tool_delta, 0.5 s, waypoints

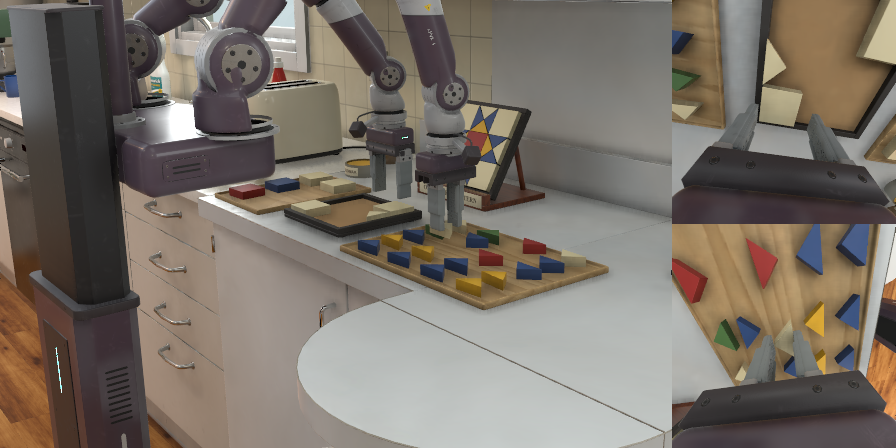R 173 438 1547, 0 100 1, -84 1 -54, 27. L 93 435 1783, 1 100 0, -56 0 83, 70. Base. Camera 499, -1 27 96, 100 4 0

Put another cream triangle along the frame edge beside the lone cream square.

R306548482499500499496 L468679488501500502500 B500500500
